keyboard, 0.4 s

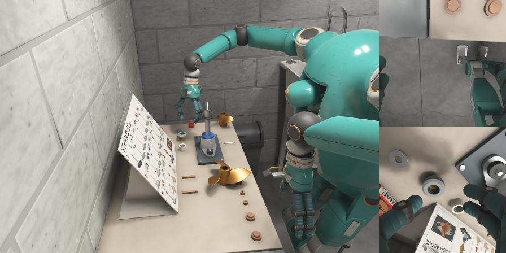R -37 558 1106, -13 97 -21, 83 -1 -56, 48, tips 0 -33 146, 12 32 147, -12 32 147. L 231 546 547, 0 100 0, -5 0 100, 126, tips 0 75 145, 12 -74 147, -12 -74 147. Base. Camera 1453, -3 47 88, 100 5 0

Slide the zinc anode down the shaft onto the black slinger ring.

R> a14 f23 k4 e6 j2
